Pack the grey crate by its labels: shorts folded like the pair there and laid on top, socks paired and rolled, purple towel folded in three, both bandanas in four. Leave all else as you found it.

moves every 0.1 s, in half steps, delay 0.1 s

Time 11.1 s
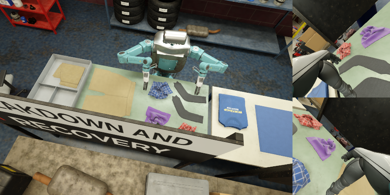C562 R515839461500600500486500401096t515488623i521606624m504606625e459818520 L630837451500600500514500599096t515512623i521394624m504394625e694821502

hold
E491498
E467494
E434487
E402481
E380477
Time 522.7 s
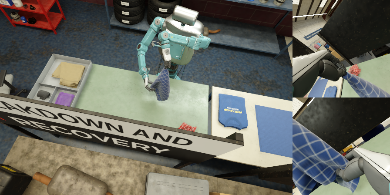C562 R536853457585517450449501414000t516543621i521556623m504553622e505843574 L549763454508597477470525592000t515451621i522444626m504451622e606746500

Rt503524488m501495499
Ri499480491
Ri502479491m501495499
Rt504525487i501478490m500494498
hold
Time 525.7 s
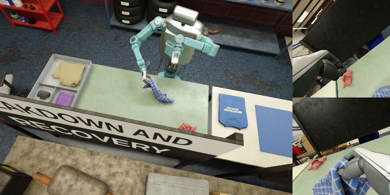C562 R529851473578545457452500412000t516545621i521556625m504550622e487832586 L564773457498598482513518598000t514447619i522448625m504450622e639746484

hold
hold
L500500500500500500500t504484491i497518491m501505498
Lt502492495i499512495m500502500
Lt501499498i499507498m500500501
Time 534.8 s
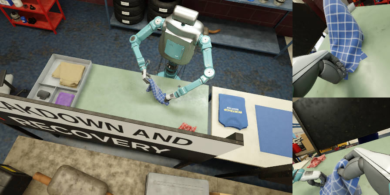C562 R529851475577548458453500412000t516545621i521556625m504550622e486831587 L573894447493600499598507519000t516457621i522446624m505444624e656812476

Lt503474487m500510496
Li499520491
hold
Lt504473486i500521490m500510495
L503508501m500510495
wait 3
L503496501
R500500500501500502500 L503480501
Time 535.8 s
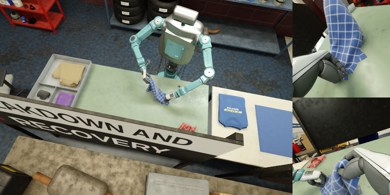C562 R529851475577548458453499412000t516545621i521556625m504550622e486831587 L572894447493600499598508518000t515457622i520446624m504445624e656812476

R501498502502500504500 L503460501m501510495
R502496504504500503500 L502444504
R503494505504500505500 L503438505499498498500
R503494505503500507500 L504440505501496497500
R502494508503498507500 L505440506501494497500
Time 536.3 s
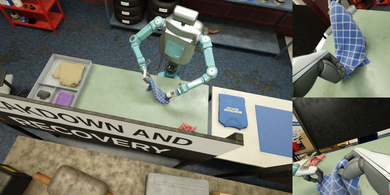C562 R529850476576551459453500412000t516545621i521556625m504550622e486831587 L573883448494600498598507519000t515457622i520446624m505446624e660805474

R502494510503498507500 L508440507502494499500e523462498
R503492512503498507500 L511440508502494499500e523458498
R504492514503498507500 L513442509501494497500e525464501
R504490514505498506500 L515442508501494497500i500522490
R504490514503498507500 L513440509500494500500
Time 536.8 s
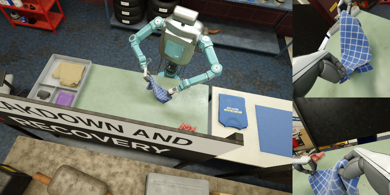C562 R529848479573557462454500411000t516545621i521556625m504550622e484829588 L576867449496600499597505525000t515457622i520445624m505446624e666795474

R505492515504498509500 L514442511501494497500t504472485
R503490516504498509500 L514442511501494497500
R503490516503498507500 L514442511501494497500i500522489
R505490515503498507500 L516442510501492497500t504471485
R505492515505498506500 L514442511
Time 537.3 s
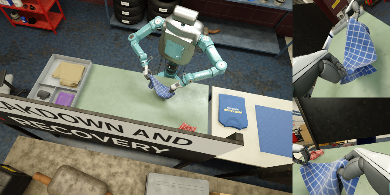C562 R530846483569563465455500411000t516545621i521556625m504550622e483827589 L579852452497600499595503530000t515458622i520446625m505447624e673789475

R505492515505498506500 L512442512502494499500e514468507
R503492516503498507500 L510442513501494497500m500510495e514470507
R505490515504498509500 L510442513501494497500e514476507
R505490515504496509500 L510442513501496497500e510476506
R505492515503496507500 L511444515501496497500
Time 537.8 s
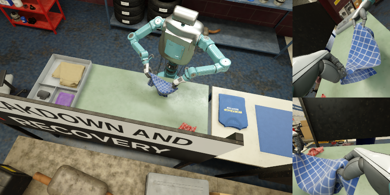C562 R531844487565569469456500410000t516545621i521556625m504550622e481825590 L583836455499600499593502536000t516457622i520446625m504448624e677782477

R506492517503498507500 L511442515501494497500
R507494519503498507500 L512444516503494496500
R506492517503498507500 L510442517503496496500
R506492517503498507500 L510442517501496497500
R507490519503496507500 L510444517501496497500
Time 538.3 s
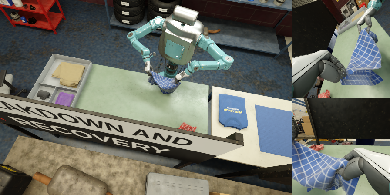C562 R532842492561574472459500409000t516545621i521556625m504550622e480823591 L586821460501600500592499540000t516457622i520446625m504448624e680776479

R507492519504496509500 L510444517501494497500
R507492519504498509500 L510444517501494497500
R507492519503498507500 L511442519501496497500
R508492521503498507500 L512442521503496496500e502472508
R508492521503498507500 L509446520501496497500e500470509
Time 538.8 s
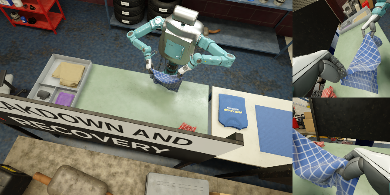C562 R534840497556580476461500408000t516545621i521556625m504550622e479820591 L589806464503600501590497544000t516457622i520446625m504448624e681770481

R508492516503498505500 L508456516501496497500t504471484
R505494511502498504500 L505468511501496497500
R503498505502498504500 L503482505
hold
hold
